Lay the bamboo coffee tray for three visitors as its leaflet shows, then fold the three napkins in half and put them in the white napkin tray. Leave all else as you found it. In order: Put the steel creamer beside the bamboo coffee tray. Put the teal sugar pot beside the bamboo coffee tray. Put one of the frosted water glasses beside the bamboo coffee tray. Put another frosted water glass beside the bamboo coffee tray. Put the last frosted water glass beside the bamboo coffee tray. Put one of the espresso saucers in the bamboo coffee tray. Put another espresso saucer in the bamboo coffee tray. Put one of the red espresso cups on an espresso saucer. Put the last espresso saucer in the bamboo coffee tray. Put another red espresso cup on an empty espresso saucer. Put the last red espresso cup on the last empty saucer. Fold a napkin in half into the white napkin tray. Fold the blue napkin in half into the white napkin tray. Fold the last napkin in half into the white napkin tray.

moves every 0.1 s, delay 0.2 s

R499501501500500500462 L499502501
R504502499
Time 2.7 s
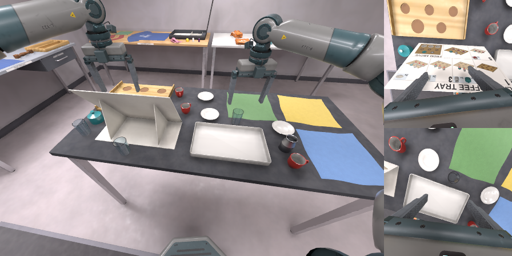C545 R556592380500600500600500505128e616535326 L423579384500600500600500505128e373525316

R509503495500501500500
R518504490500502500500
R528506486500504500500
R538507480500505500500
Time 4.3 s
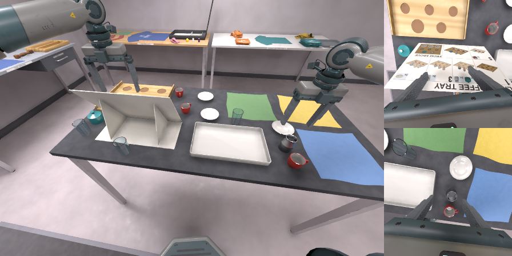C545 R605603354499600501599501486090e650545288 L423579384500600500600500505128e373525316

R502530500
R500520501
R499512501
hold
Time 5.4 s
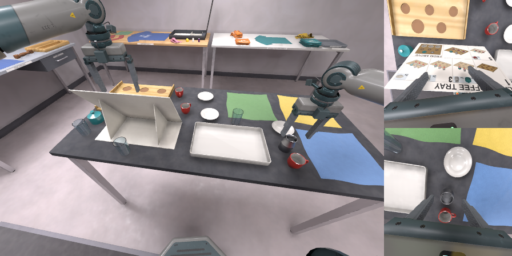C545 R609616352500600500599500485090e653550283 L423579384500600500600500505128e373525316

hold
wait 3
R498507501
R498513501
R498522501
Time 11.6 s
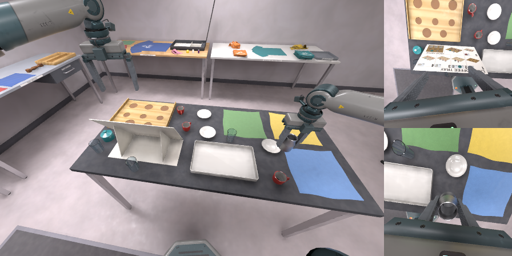C545 R608635353500600500599500485055e652556285 L423577384500600500600500505128e372526316

L498499502
hold
hold
B501502499
B505508497
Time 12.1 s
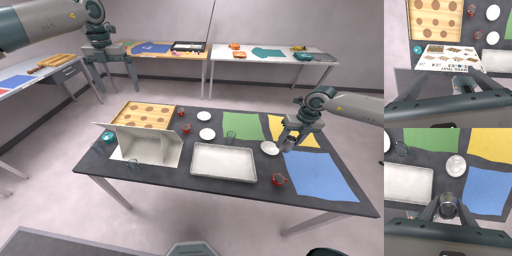C545 R608637353500600500599500485055e651555285 L423579384500600500600500505128e372525316

B511517493
B518527489
R494500504500500499500 B525537482
R494500504 B532546477
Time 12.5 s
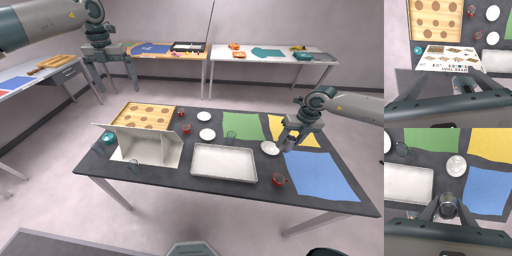C545 R607637353499600500599501485055e649555287 L422578384499600501600501505128e370526317

B536552476
B537554478
B537556478
B536556478
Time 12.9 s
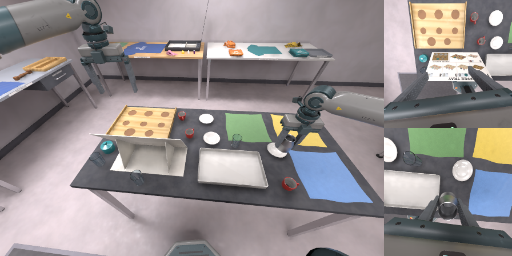C546 R605638350500600499599500485055e648554279 L420580381499600499600501505128e367525309

B536555477
B535553476
B534550478
B532545481
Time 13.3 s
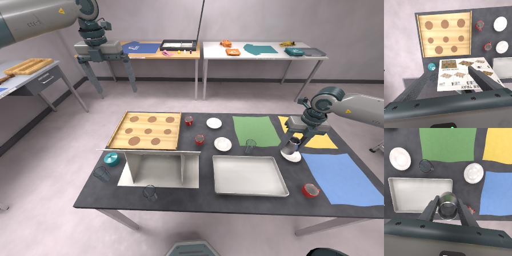C546 R609636346501600500599499485055e655554273 L423579377500600500600500505128e370523305

B527539485
B522532488
B515523491
B508513494
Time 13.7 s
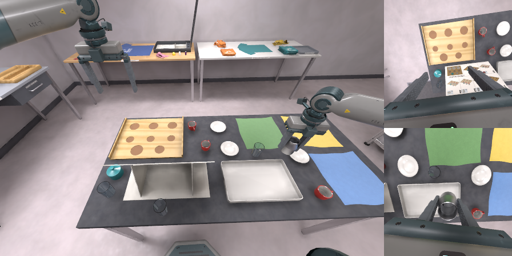C546 R608636346500600500599500485055e654554273 L423579377500600500600500505128e369523305

hold
hold
hold
hold
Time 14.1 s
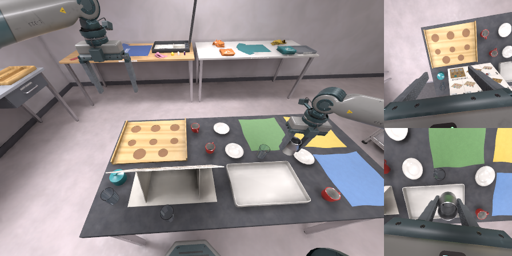C546 R609636345500600500599500485055e656554271 L424579376500600500600500505128e371523304

hold
hold
hold
hold
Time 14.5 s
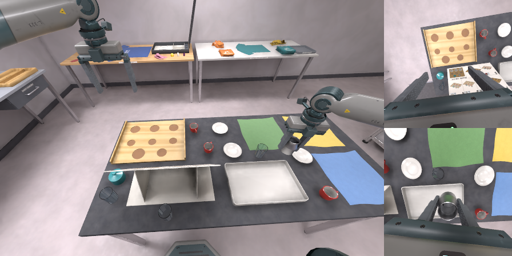C546 R607636346500600500599500485055e653554274 L422578378500600500600500505128e368523306

hold
hold
hold
hold
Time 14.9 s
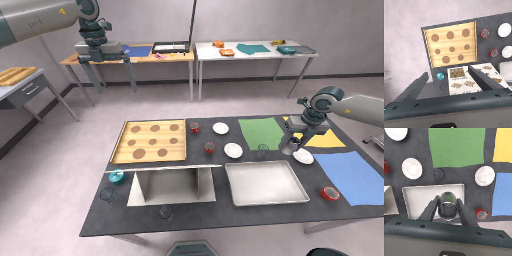C546 R608636346500600500599500485055e653554274 L423578377500600500600500505128e369523306

hold
R499500498 L497505494500498500462
L496510490499495499500
L492517485498492498500
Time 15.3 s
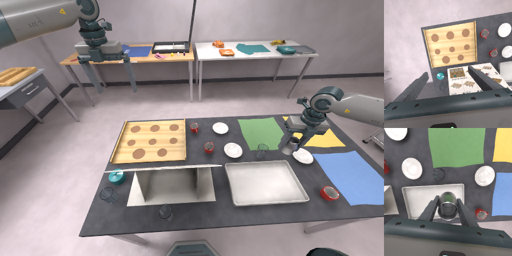C546 R608636346500600500599500485055e653554274 L423579377500600500600500505128e369523305

L488523482497488498500
L484530478496485497500
L482535475495482497500
L480539472495480496500
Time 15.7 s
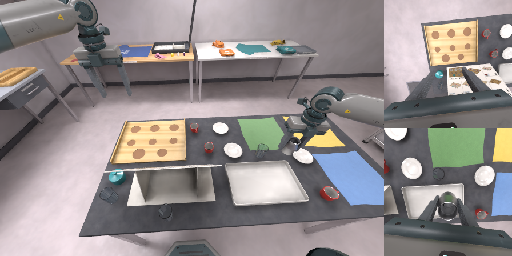C546 R608636346500600500599500485055e653554274 L421582374501600499599499512090e365526304

L480541470495479496500
L479542469495479496500
L479542468494478496500e488520492
L479543468494478496500
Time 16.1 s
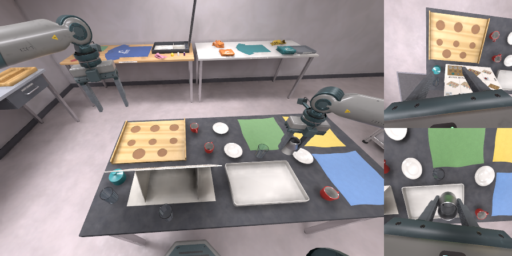C546 R608636346500600500599500485055e653554273 L416594367505600494595497532090e358532298

L479543469494478496500
L479543469494478496500
L479543469494478496500
L479544469494478495500
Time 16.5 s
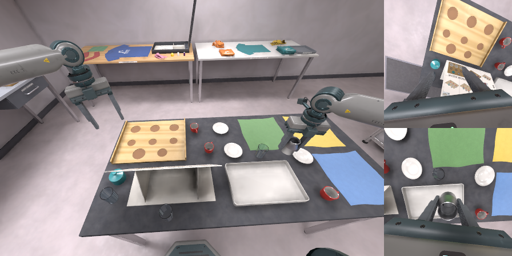C546 R608636346500600500599500485055e654554274 L410607357511599490585496553090e350539291

L479543469495478496500
L480543470495478496500
L482542472495478496500e493515489
L485541474494478496500e495515492
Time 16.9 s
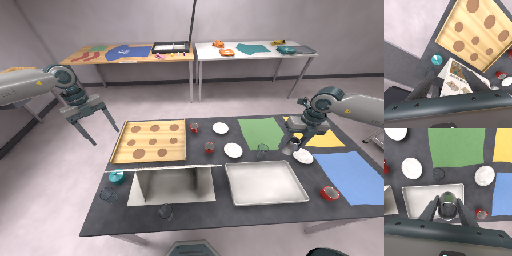C546 R608636346500600500599500485055e654554274 L404620348518598487569496572090e343546281

L488541476494479496500e496515494
L491545477496482496500e498518496
L494551477497485497500e499519498
L498555479498488497500e503519506
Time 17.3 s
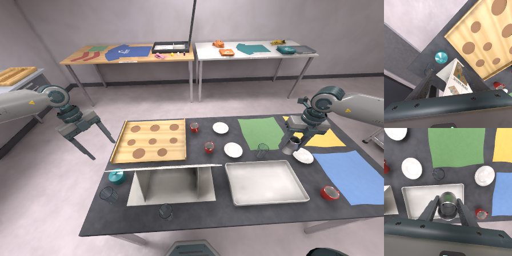C546 R608636346500600500599500485055e654554274 L399632341525596487550499586090e338551273

L503555483499490498500
L506549487499491498500
L507542490500493498500
L506532492500495498500
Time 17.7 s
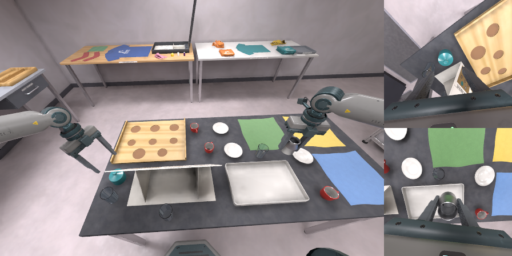C546 R608636346500600500599500485055e654554274 L399648335530595488537500593090e336557269

L504524494500496499500
R498499498 L502515496
hold
hold
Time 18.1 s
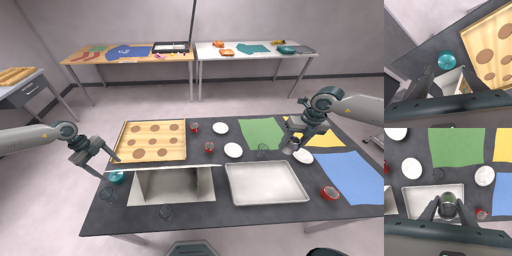C546 R608636346500600500599500485055e654554274 L401660332532594489531500595090e336561269

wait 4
L498501498
hold
L498502498
L498502498
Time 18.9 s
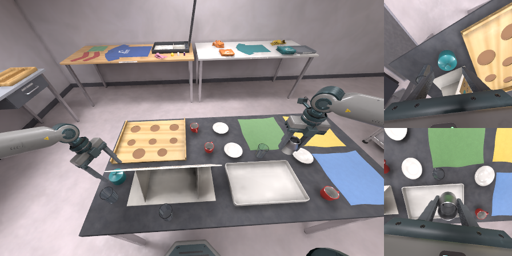C546 R608636346500600500599500485055e654554274 L401661332532594490529500596090e337562269

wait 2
L499506499
L499512499
L499520500
L499525500
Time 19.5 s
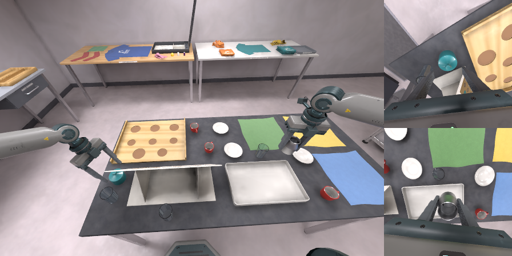C546 R608636346500600500599500485055e654554274 L401662331532594490529500596090e336562269

L499529500
L499531500
L500530499
L499528499
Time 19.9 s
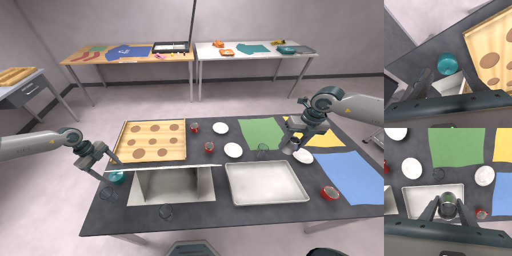C546 R608636346500600500599500485055e654554274 L401668332533594490529500596090e338565271

L499523499
L499519499
L499512499
hold
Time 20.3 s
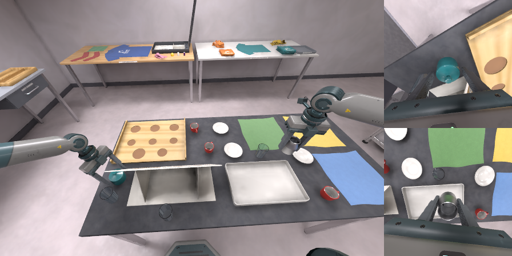C546 R608636346500600500599500485055e654554274 L401677332533594490530500596090e339569273

hold
hold
hold
L499501499500500500494
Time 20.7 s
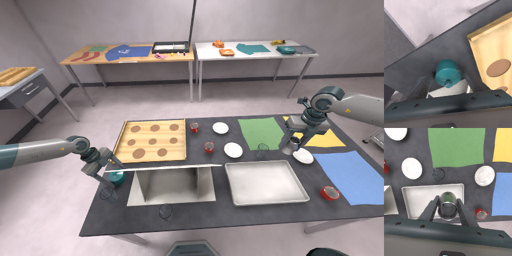C546 R608636346500600500599500485055e654554274 L401680332533594490529500596090e340570274

hold
L498501499500500500494
hold
L499501499501500500494
L499501499
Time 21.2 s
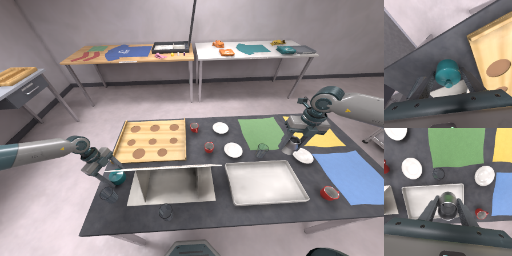C546 R608636346500600500599500485055e654554274 L401680332532594490529500596080e340570274

L499501499500500500494
Le509501516
L499501498500500499494
hold
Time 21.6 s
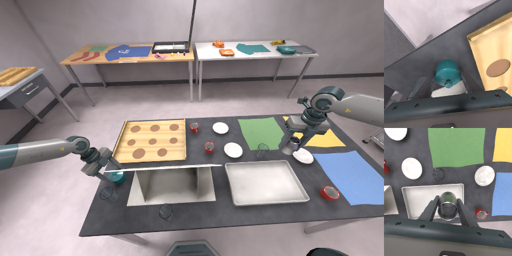C546 R608636346500600500599500485055e654554274 L401680332532594490529500596070e340570274

hold
L499501498500500500500
hold
hold
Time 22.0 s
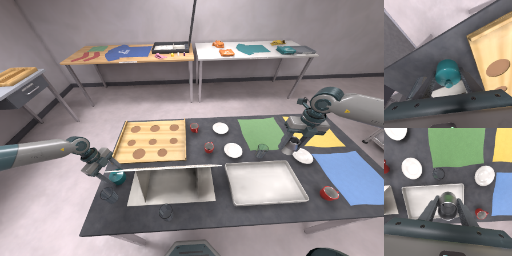C546 R608637346500600500599500485055e654554274 L401680332533594490529500596070e340570274

hold
L499494499
L499487499
L499475501
L499468503
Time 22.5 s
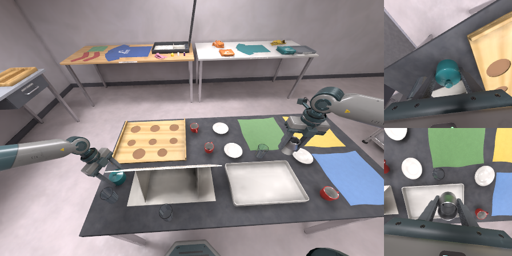C546 R608637346500600500599500485055e654554274 L401680332533594490529500596070e340570274

L499466512500498500500
L500470523500497500500
L501480535500495500500e518496535
L502489543500494499500e523500542
